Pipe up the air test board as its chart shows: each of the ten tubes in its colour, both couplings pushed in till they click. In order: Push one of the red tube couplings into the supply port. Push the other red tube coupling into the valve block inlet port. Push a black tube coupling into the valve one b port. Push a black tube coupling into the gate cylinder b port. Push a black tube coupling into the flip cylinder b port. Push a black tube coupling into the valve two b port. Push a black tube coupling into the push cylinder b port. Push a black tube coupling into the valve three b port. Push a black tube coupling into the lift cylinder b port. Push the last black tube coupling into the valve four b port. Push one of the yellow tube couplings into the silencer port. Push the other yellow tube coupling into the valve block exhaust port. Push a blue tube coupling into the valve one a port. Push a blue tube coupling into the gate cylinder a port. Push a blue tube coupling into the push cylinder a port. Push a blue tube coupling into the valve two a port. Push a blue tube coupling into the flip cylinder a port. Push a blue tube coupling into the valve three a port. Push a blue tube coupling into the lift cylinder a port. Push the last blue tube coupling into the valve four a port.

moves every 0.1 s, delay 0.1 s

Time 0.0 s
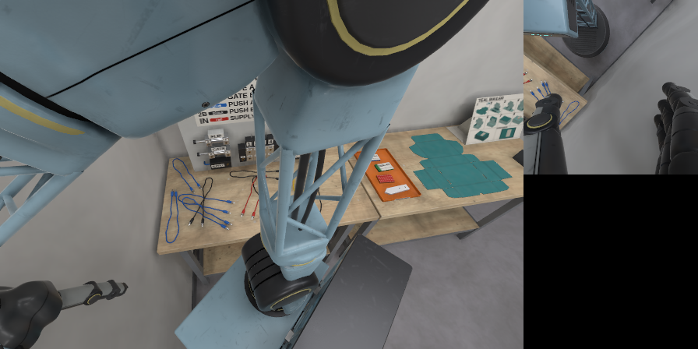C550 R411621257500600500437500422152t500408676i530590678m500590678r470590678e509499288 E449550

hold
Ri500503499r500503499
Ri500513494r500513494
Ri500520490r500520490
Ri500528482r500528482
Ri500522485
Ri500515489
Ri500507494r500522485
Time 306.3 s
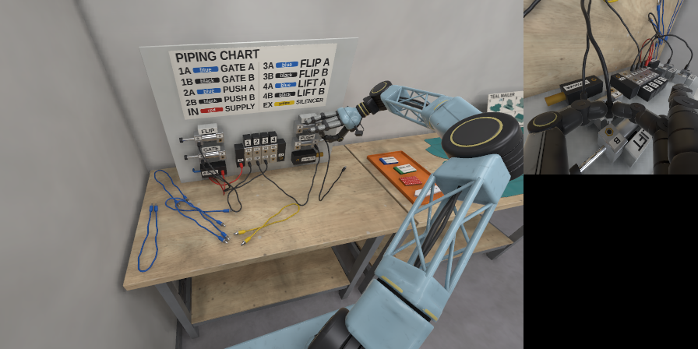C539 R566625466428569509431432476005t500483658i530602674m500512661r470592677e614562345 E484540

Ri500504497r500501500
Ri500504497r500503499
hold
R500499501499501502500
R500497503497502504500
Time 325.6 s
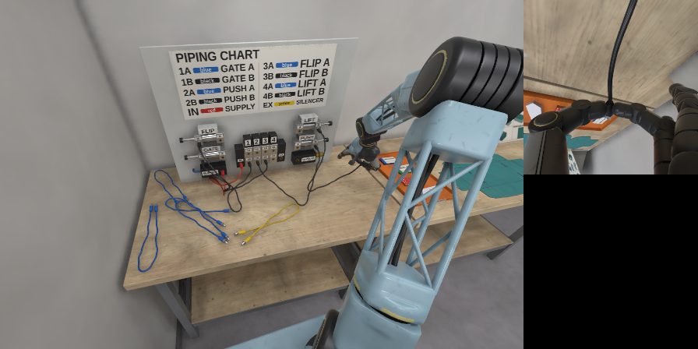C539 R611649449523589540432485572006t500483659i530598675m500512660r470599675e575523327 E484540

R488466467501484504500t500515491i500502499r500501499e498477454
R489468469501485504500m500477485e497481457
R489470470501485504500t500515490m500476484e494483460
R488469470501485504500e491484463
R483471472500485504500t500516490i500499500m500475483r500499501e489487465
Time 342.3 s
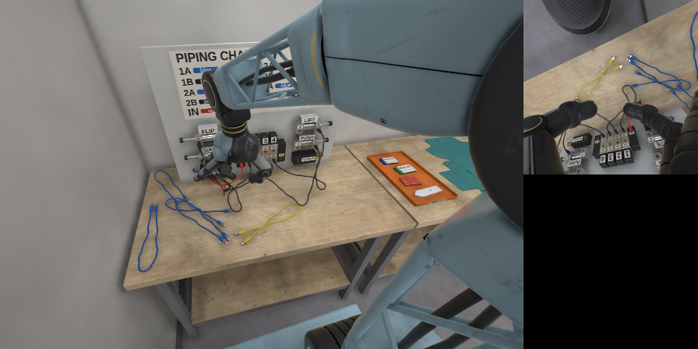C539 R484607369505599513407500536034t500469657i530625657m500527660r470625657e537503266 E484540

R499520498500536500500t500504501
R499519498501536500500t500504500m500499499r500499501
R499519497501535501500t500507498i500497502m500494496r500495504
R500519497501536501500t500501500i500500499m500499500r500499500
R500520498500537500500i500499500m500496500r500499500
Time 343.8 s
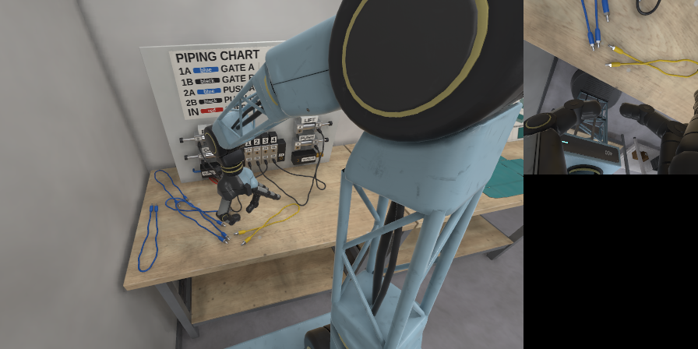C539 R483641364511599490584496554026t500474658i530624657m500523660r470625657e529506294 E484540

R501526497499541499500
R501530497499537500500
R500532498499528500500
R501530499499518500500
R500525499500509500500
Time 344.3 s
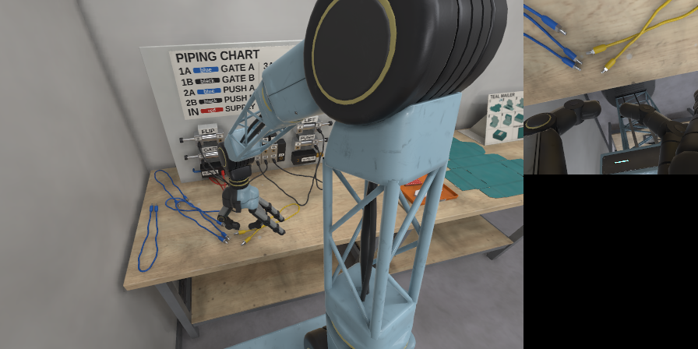C539 R483657363503598482599495490026t500474658i530624657m500523660r470624657e525509306 E484540

R500517500
R500509499
hold
R501500500500500500500
hold
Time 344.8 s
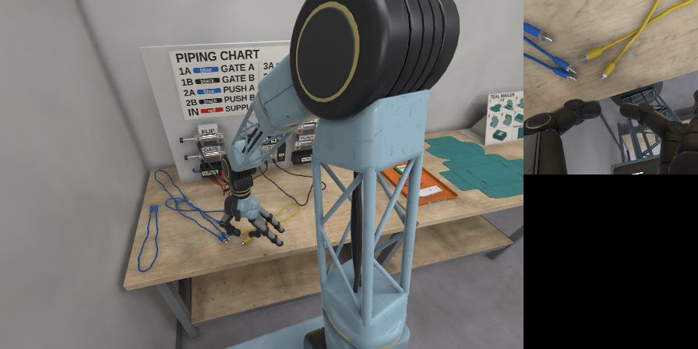C539 R483663362502598483599495485026t500474658i530624657m500523660r470624657e524510309 E484540

R500500500
hold
R500501501t500498500m500503500
R501506505498500500500t500496500m500504500e501504512
R502512510497500499500m500504500e499509523
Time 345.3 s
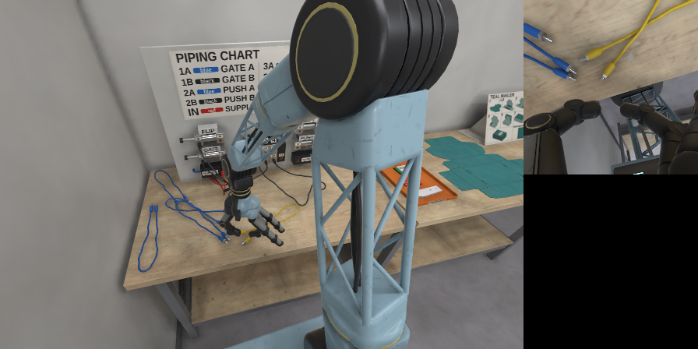C539 R483664363502598481599495485029t500473658i530624657m500525660r470624657e524511311 E484540

R503518516495500499500
R502519517494500499500
R502516514495500499500
R502510509
R501504503
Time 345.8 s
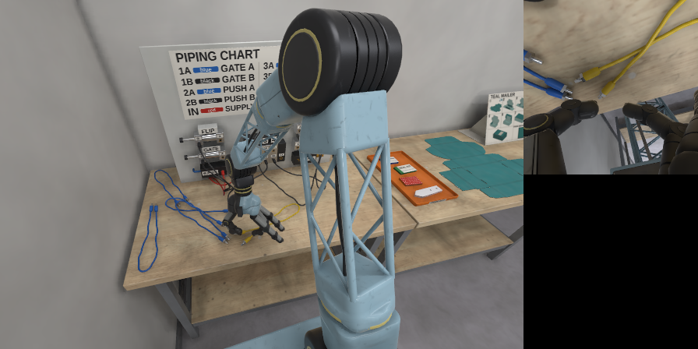C539 R484673370504596473599492486034t500470658i530624657m500528660r470624657e522518326 E484540

R500501500500500500500
R500500500
hold
hold
R500505500497501500500
R500512501494501501500
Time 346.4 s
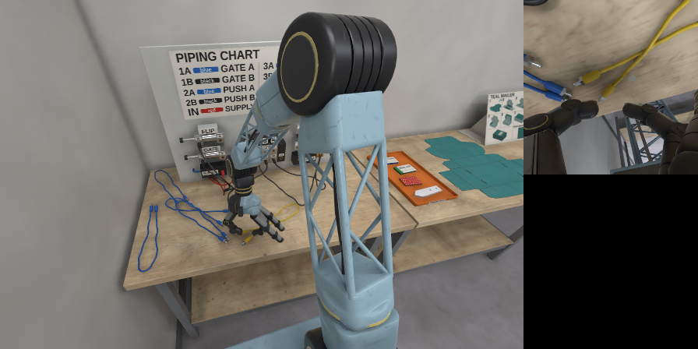C539 R484673371504596473599492486034t500470658i530624657m500528660r470624657e521519328 E484540

R500517502492501501500
R500518501492501501500
R500514500
R500509500
R500505499500500500500
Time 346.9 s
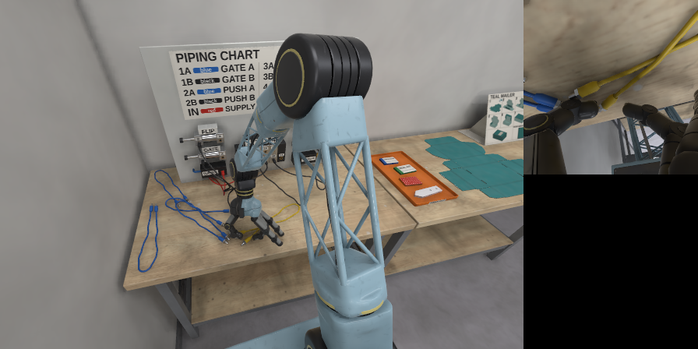C539 R484681371503592462598491485034t500470658i530624657m500528660r470624657e520525338 E484540

R500504500
hold
hold
R501500499t500504500m500498500
R500501500t500507500m500495500
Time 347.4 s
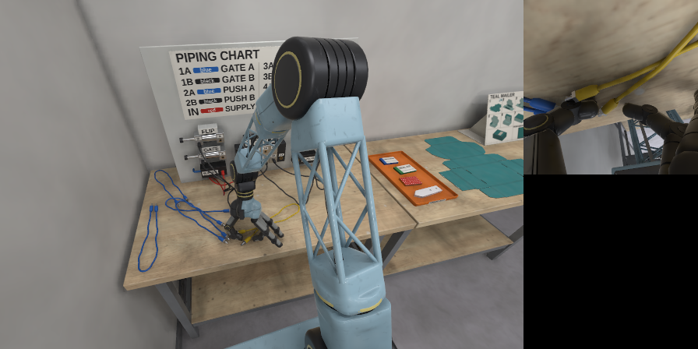C539 R484683371503592462598491485034t500470658i530624657m500528660r470624657e520526339 E484540

R500501500
Rm500495500
Rm500495500
Rt500502500m500495500
Rt500503500m500495500
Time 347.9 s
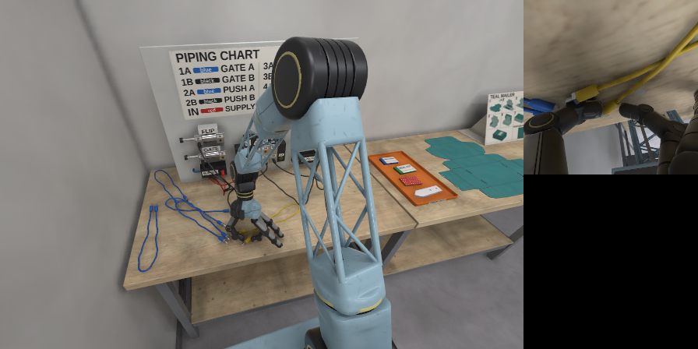C539 R484683371503592462598491485021t500477658i530624657m500521660r470624657e520526339 E484540

Rt500503500m500495500
Rt500504500m500495500
Rt500499500m500499500
R500501500t500505496i500498502m500491495r500498501
R500502500t500511492i500496504m500482488r500495504
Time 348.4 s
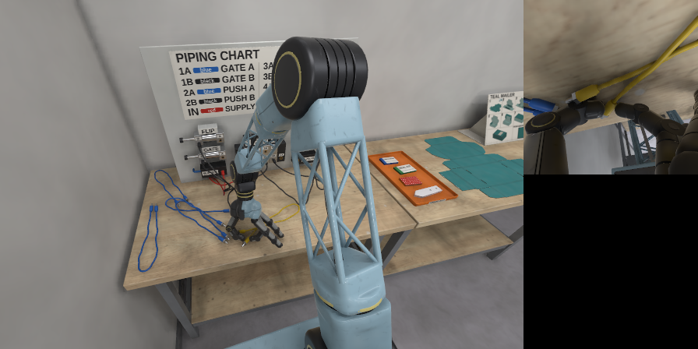C539 R484683371503592462598491485014t500479659i530624657m500516660r470624657e520526339 E484540

R500502500t500516490i500493506m500475484r500492507
Ri500492506m500480488r500492506
R500501500t500514494i500492506m500482491r500493505
Rt500511495i500492506m500486494r500494504
Rt500511494i500492505m500485492r500493504
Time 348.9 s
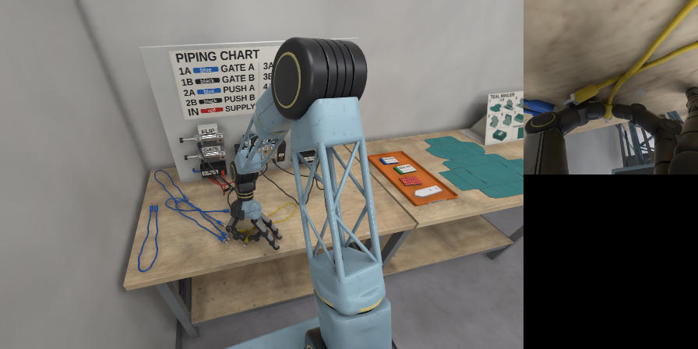C539 R484683371503593462598491485007t500481657i530616663m500512658r470611668e520526339 E484540

Rt500513492i500492505m500482489r500494504
Rt500514491i500492505m500480487r500494504
Rt500516490i500492505m500477485r500494503
Ri500492505r500497501
Rt500518490m500475485r500499500
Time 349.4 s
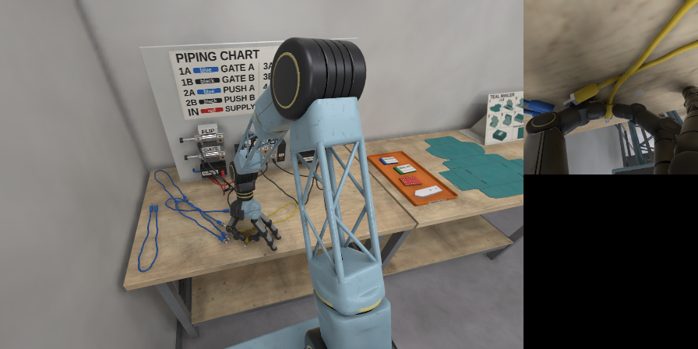C539 R484683371503593462598490485007t500482657i530613665m500512659r470602674e519526339 E484540

Ri500492505r500497501
Ri500492505r500495502
R500501499
R500500499i500492505m500475483r500495502
R500495499
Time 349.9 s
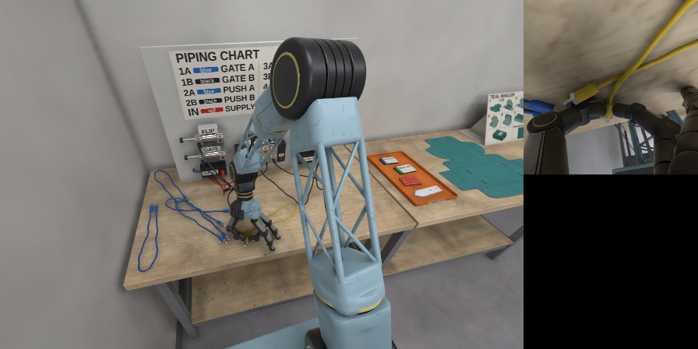C539 R485683371504593462598490485006t500482658i530611667m500512660r470597675e519526339 E484540

R500488500i500492505
R500478501500499501500i500492504
R501468502500498501500t500514491i500492504m500479487r500498501
R504460505500493501500t500511493i500492504m500484491r500495502
R509456509500487502500t500509494m500487493r500496502e513486479
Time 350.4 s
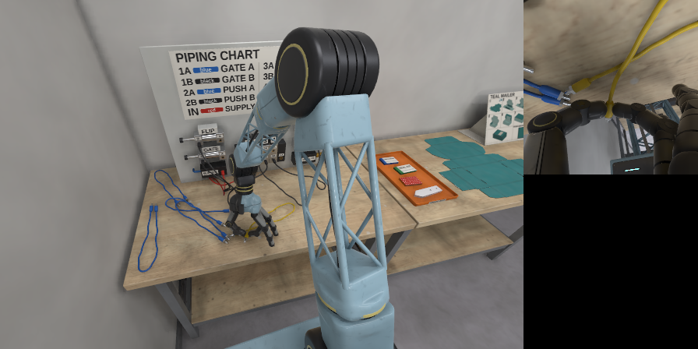C539 R485671371504593463599491488006t500482658i530600673m500512660r470594676e523520330 E484540

R512455515500481503500t500511493i500495503m500484491r500499500
R516455519500474503500t500513492m500482489r500502499
R518456522500470503500t500514491m500479487r500503499
R520459523499468503500t500516490m500477485
R523466525499465504500t500517489m500475483
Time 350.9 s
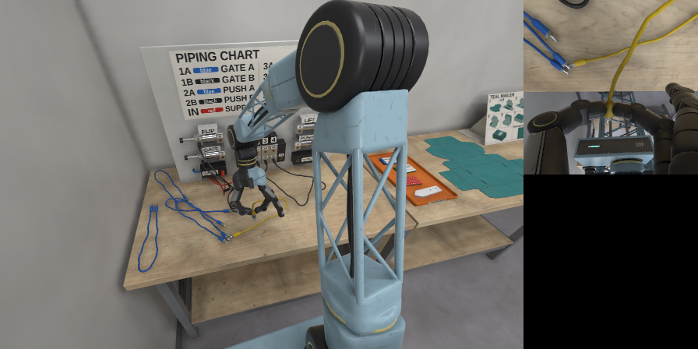C539 R493647381513594468595497531006t500482658i530594676m500512660r470593677e529514320 E484540

R524474526498461505500
R526484527497459504500t500519488i500501500m500473482
R528493527497459504500
R527498526497459504500
R527499526496459503500e513502506
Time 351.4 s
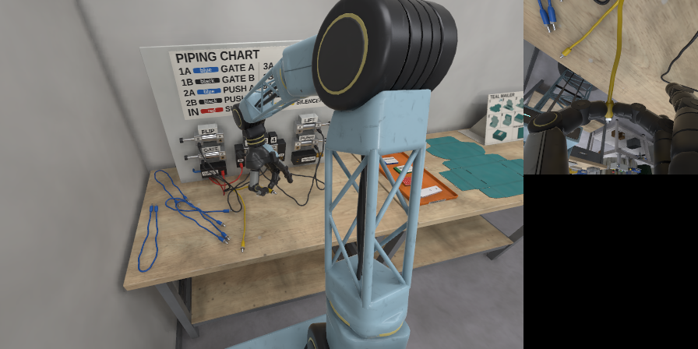C539 R507637395525594478548507587006t500483658i530595676m500512660r470594677e534514320 E484540

R527500526496460502500
R527501526496460501500
R526500525495460501500
R526500525495460500500
R528501526495460500500
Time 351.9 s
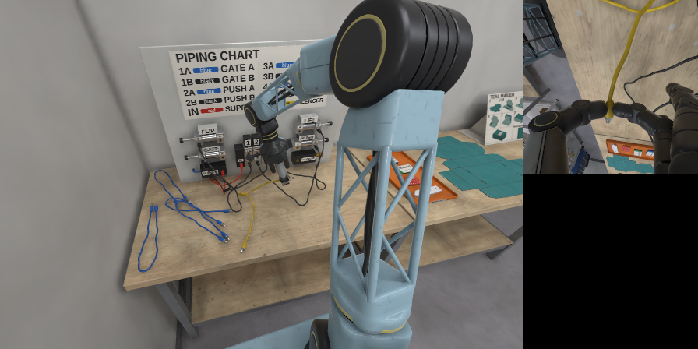C539 R522637410532594492474517595006t500483658i530595676m500512660r470594677e540515323 E484540

R527500525495460499500
R527500525496460498500e516500499
R527500525496460497500
R528500524497460497500
R527500525497460496500
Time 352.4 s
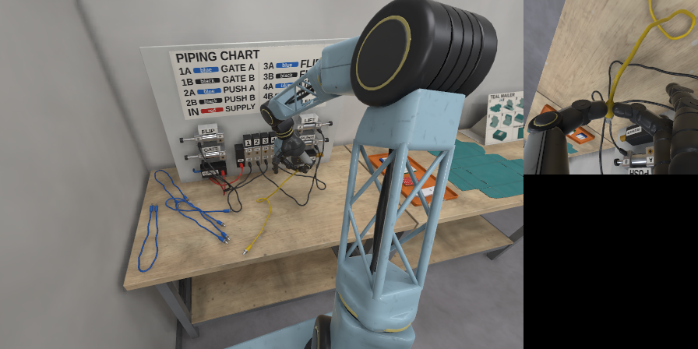C539 R537637424535593509417526549005t500483658i530595676m500512661r470594677e548515323 E484540

R527503525498460496500
R525508526499462496500
R520518524499469496500
R513528522500478497500e518512517
R505538521501487499500
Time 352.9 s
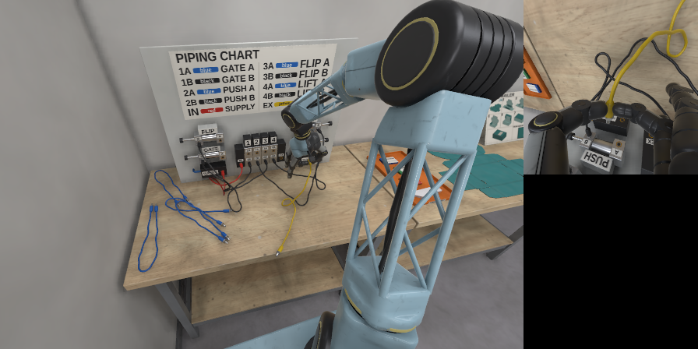C539 R550643438529592527407534487005t500483658i530595676m500512661r470594677e558519327 E484540

R500544519501494500500
R496542521501497500500m500471480
R494535524
R494526526
R494519527
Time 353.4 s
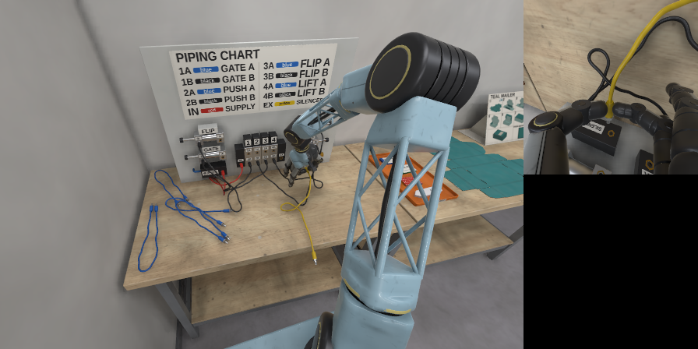C539 R549662451527592530409534478005t500483659i530595677m500512661r470595676e560530344 E484540

R495513524500500499500
R496509519
R497506513
R497502508t500518489i500499500m500473482
R499500503t500515491i500497501m500477486r500497501
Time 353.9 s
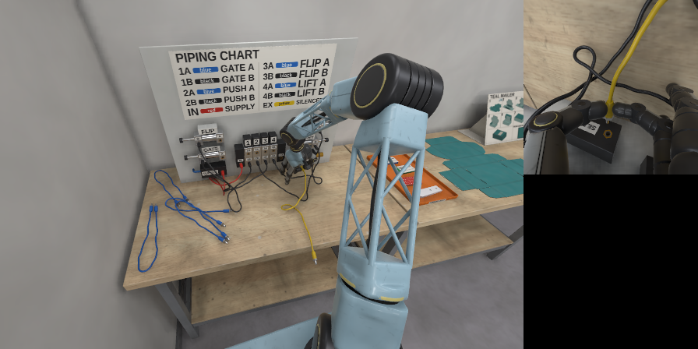C539 R547668461527591530409534478005t500483659i530595677m500512661r470594677e559536352 E484540

Rt500511494i500496502m500483490r500495502
Rt500510494i500498501m500485491r500497501
Ri500500499r500501500
Ri500502499
R498498502501499499500
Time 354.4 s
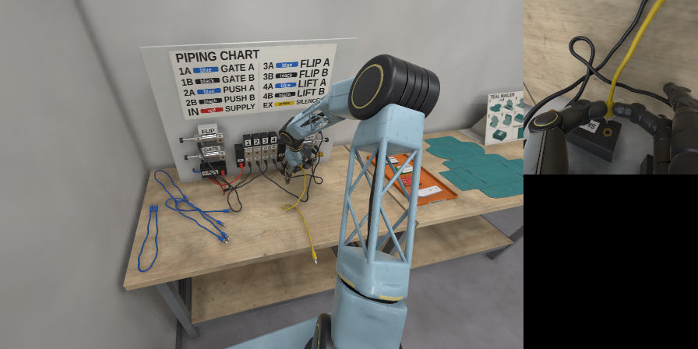C539 R547668462527591531409535478005t500483659i530591677m500512661r470593677e559537352 E484540

R497496505503499497500e496499500
R496495506504498496500i500501499r500501499e494499500
R496496506503498496500e492499500
R497497505e493500501
R499499504
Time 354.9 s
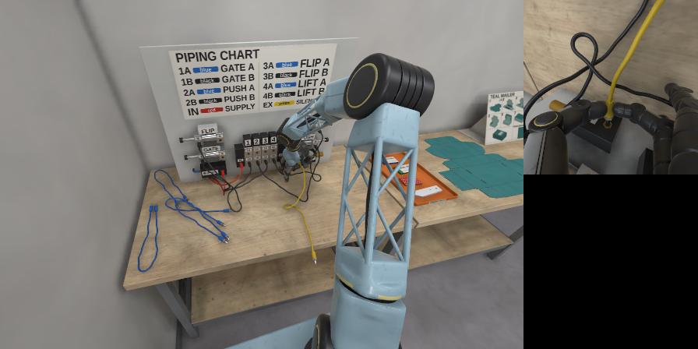C539 R545665464531588536412541477005t500483659i530593677m500512661r470594677e556536352 E484540

R500501503t500511494i500502500m500483491
Rt500513492m500481488r500501500
Rt500515491m500478486
Rt500516490m500476484
Rt500518489m500474482
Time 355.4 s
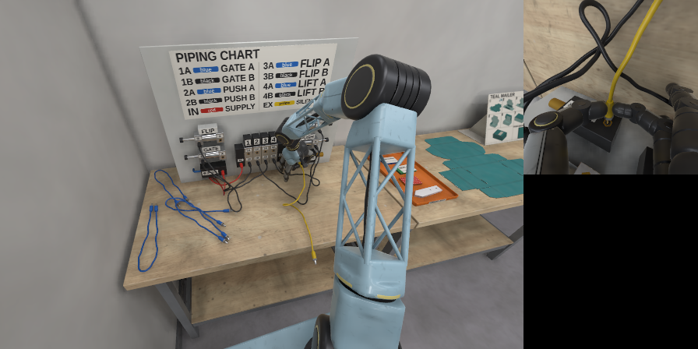C539 R545666465531588536412541477005t500483659i530594677m500512661r470595676e555536353 E484540

Rt500519487m500471479
R500500501499501500500
R501500502497502500500
R500501502497502500500
R500501502
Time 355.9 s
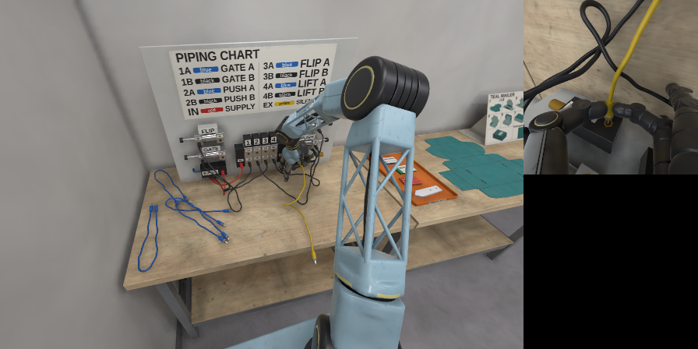C539 R546666466532589532411540478005t500483659i530594677m500512661r470595676e556538354 E484540

R499500503
R499500503
R499500503501500500500
R499498503502499500500
R499497503502498500500
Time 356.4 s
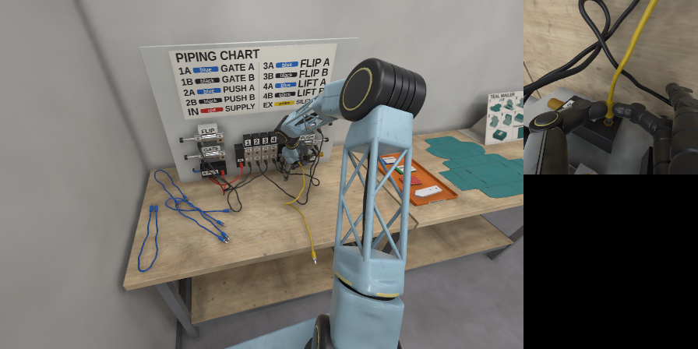C539 R545666467532589533411540478005t500483659i530594677m500512661r470595676e556538355 E484540

R498496502502498500500
R498496502
R498497503
hold
hold
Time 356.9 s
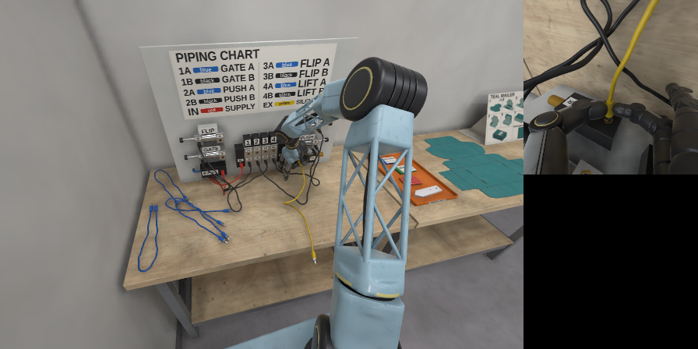C539 R545665468532588535412541477005t500484659i530594677m500512661r470595676e555538354 E484540

hold
hold
R499498503499501500500
R499498505497501500500
R498498507498501500500
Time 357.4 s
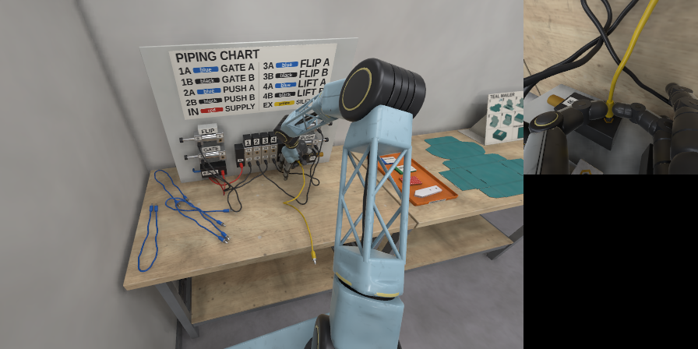C539 R545665468532589532412540476005t500484659i530594677m500512661r470595676e556539356 E484540

R498499508
R497499509
R497499511
hold
hold
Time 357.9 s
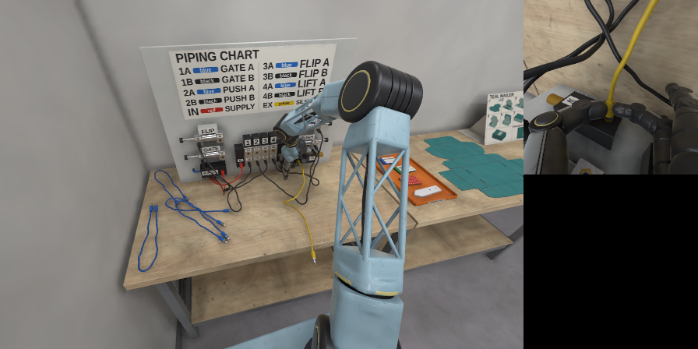C539 R545665470532589532412540475005t500484659i530594677m500512661r470595676e556540357 E484540

hold
hold
hold
R498499504t500519488i500501499m500471480
R500499500t500515491i500508496m500477485r500505497
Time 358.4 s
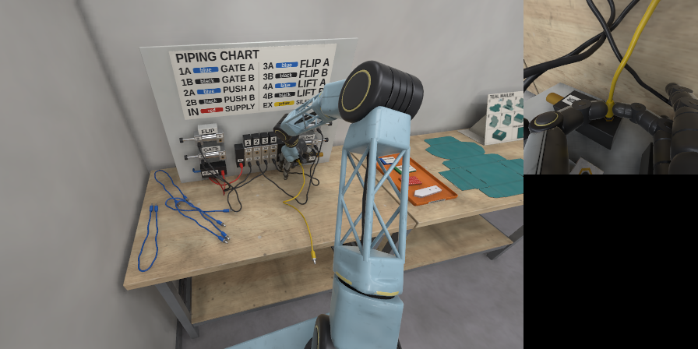C539 R545665469532589533412541474005t500484659i530594677m500512661r470595676e556540356 E484540

R501501497503502501500t500505496i500520488m500492494r500518490
R502504494505500502500t500502498i500523486m500499498r500520488
R503505491506499502500t500498499m500504499r500524484
R503506490505499502500t500505497i500517487m500495497r500516488
R501505494503499502500t500507497i500506496m500490496r500505496
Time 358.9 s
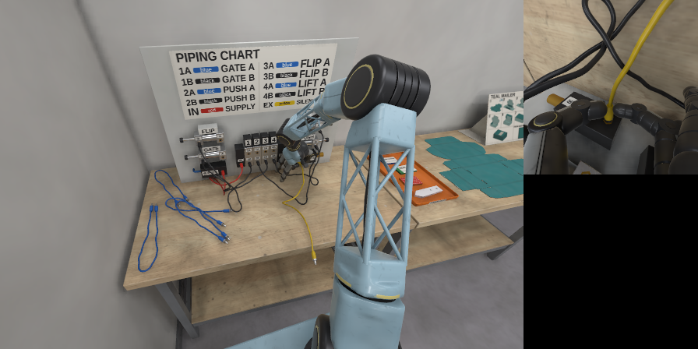C539 R546667466529587541412541476007t500483658i530618662m500513660r470621660e555536352 E484540

Rt500506498i500499500m500492497r500499501
Rt500504499i500495504m500495499
Rt500504498i500497502m500495498r500497502
Rt500505498i500498502m500494497r500498501
Ri500497502
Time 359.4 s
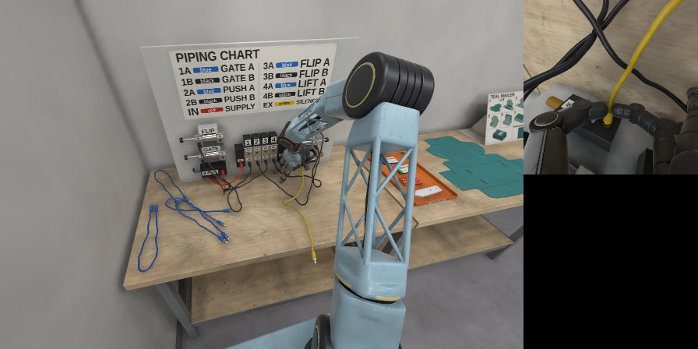C539 R546667466528587542412540476003t500484658i530618663m500510659r470618662e555535351 E484540

Rt500504498m500496498r500497502
Ri500499501
Ri500501499r500498502
R500500500
R500499501r500501500
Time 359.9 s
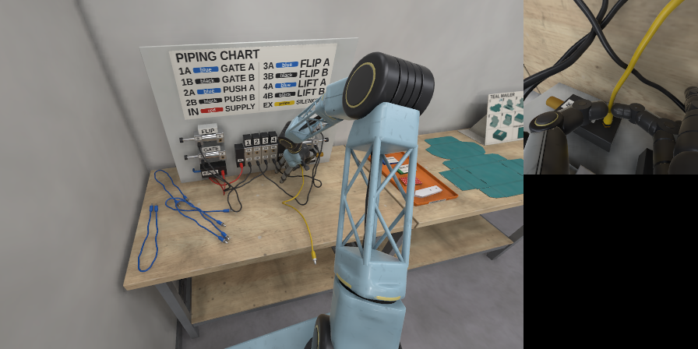C539 R546667466528587542411540476003t500484658i530616664m500511660r470616664e555535351 E484540

R500499502i500501499
R500498503i500501500m500495498
R499498504t500505498i500500501m500494497r500502498
R498498506i500498501m500493497
R498499507
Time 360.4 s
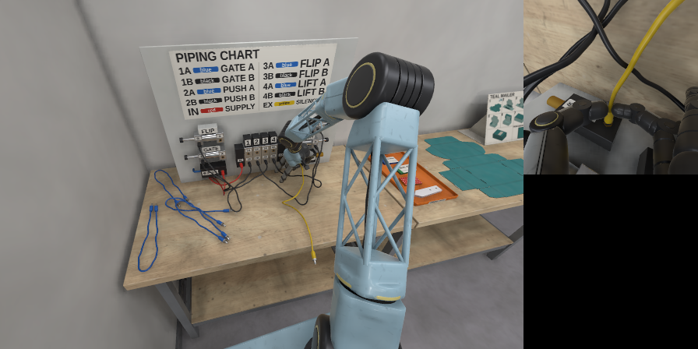C539 R546666467528587541411540476003t500485658i530616664m500511660r470616664e555535352 E484540

R498500508t500506497i500500499m500491496r500502498
R498500507i500499501m500491495r500502498
R498500508
Rt500507497i500497503m500489495r500503498
hold
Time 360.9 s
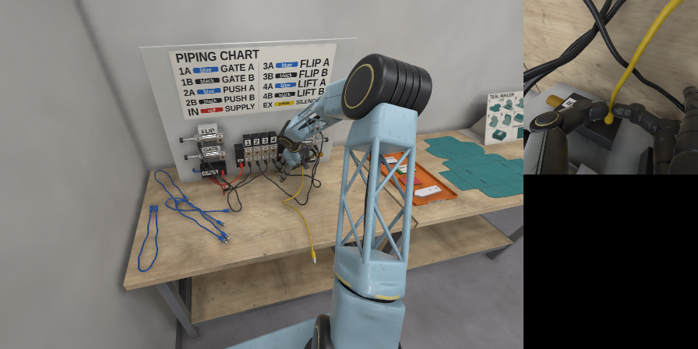C539 R546667468528587541411540476003t500485657i530614666m500511659r470613667e555536353 E484540

Rt500508496i500496502m500488494
Ri500498501m500487493r500502498
hold
R498499506t500504498i500504497m500492496r500503497
R498499505t500502499i500510493m500497499r500508493
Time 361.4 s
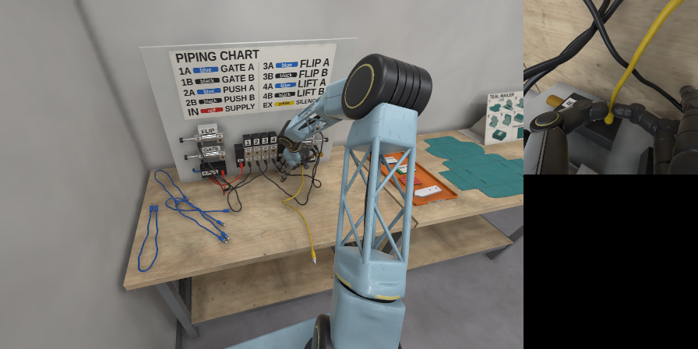C539 R546667468528587542411540476003t500485657i530612667m500511659r470612667e555536352 E484540

R498500504t500495501i500512490m500506501r500509493
R498500502t500491501i500511491m500511501
R499500499t500487502i500508493m500514501
R501498494t500488501i500506494m500510500r500505496
R503494488t500494500i500504496m500504500r500505496
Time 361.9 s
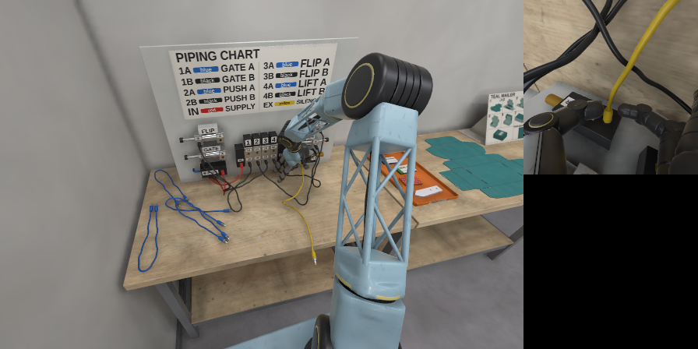C539 R545666466528587542412540476026t500474659i530626656m500524660r470621660e555535351 E484540

R504490483t500499499e503488486
R505484477t500502499i500502499m500499500e504483479
R506476473t500501500i500499502m500501500e502478471
R506466474t500497500i500497503m500504500e502476466
R505458479t500493500m500508500e502477465
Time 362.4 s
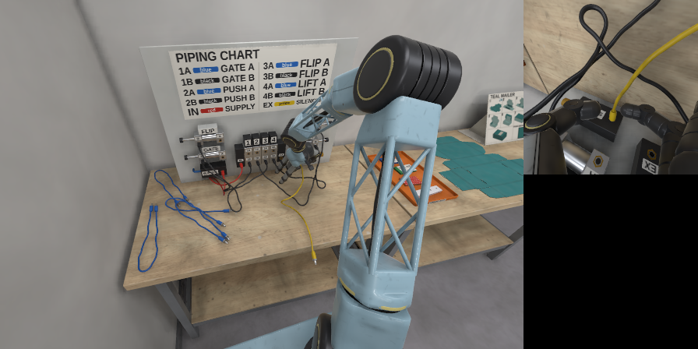C539 R548655455528586542411540477029t500473658i530627655m500525660r470624658e556525338 E484540

R503453486t500490501m500510501e502480467
R500449492t500488507i500502498m500511507r500502498e501483469
R497448494t500490509m500510509e501485472
R495451492499500502500t500493507i500504496m500506507
R491461485498501503500
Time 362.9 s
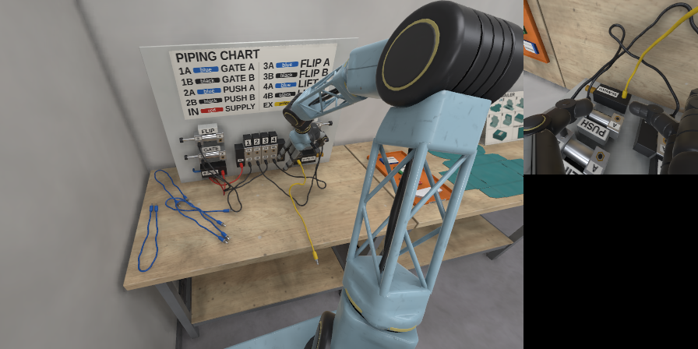C539 R548629449528586542411540477058t500459665i530622659m500540668r470625657e555515321 E484540

R485470477497501504500t500498502
R479479468497501506500
R474486461497501507500t500500499
R472491457496501507500
R471492455495501508500t500501499
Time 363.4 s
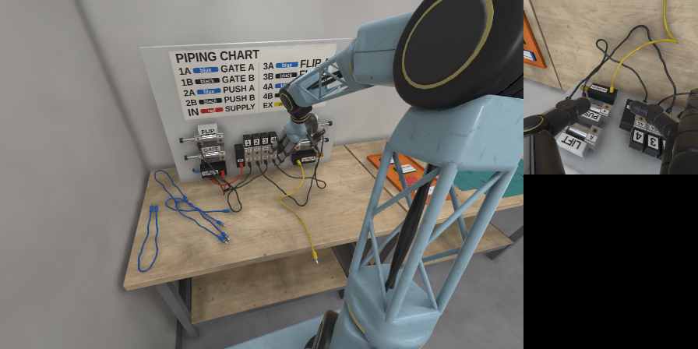C539 R536618431519591537407530477060t500457667i530622659m500540669r470625657e550508303 E484540

R471492455495502508500
R472492456495502508500
R471492456495501508500
R471492456495501508500
R471492455495501508500
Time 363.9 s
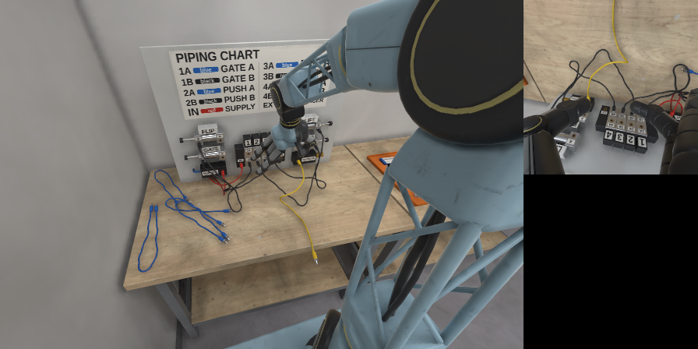C539 R520613406507595531404515477060t500457667i530622659m500540669r470625657e538503281 E484540

R472492456495501508500
R475492461496501507500
R479493468497501506500
R485496477497501505500
R491497486497500504500
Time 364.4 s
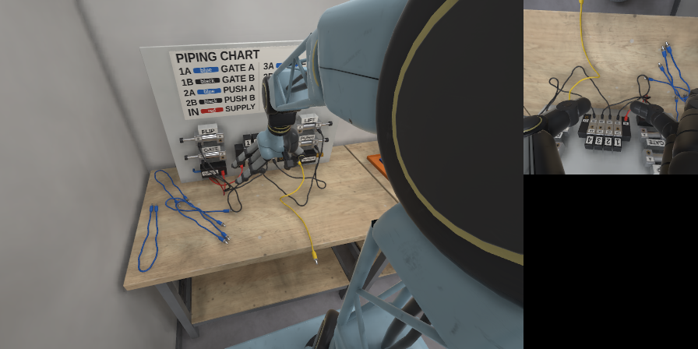C539 R507609387497597526402503479060t500457667i530622659m500540669r470625657e527504262 E484540

R496499494
hold
hold
hold
hold
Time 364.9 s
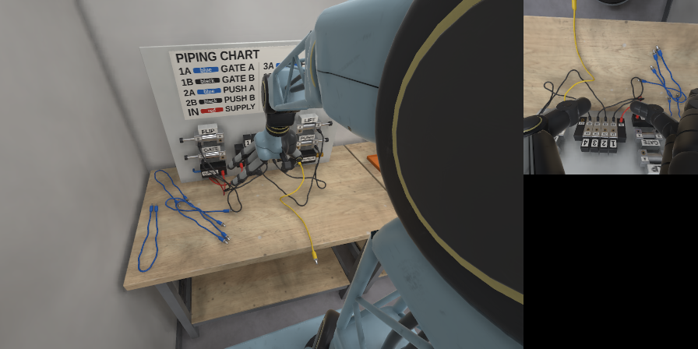C539 R506609385495597524402500478060t500457667i530622659m500540669r470625657e526504261 E484540

R504504500t500502498i500503497m500498498
R510510501498501500500t500505492m500495492
R518517503496502500500t500508491m500492491
R526524505495502500500t500510493m500490494
R533530506494502500500m500490498
R538533506493502500500t500505499m500494499
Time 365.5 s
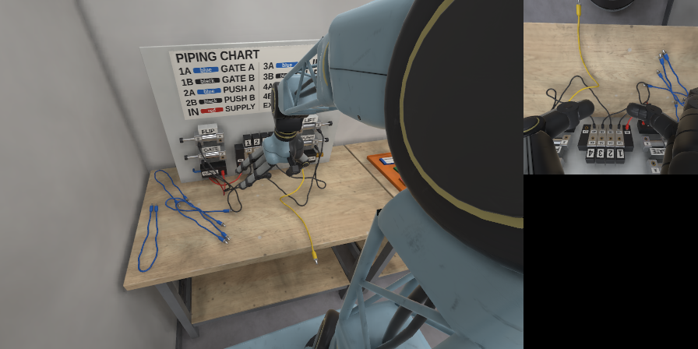C539 R515618387496598518402499481041t500467658i530621660m500531661r470625657e533503271 E484540

R541534507492503500500t500503500m500494499
R540535506492503500500t500503501
R536537506493503500500t500504501m500497500
R530541505494502500500t500505500i500503497m500497499r500498502
R522545503496501500500t500501500m500499500r500500501
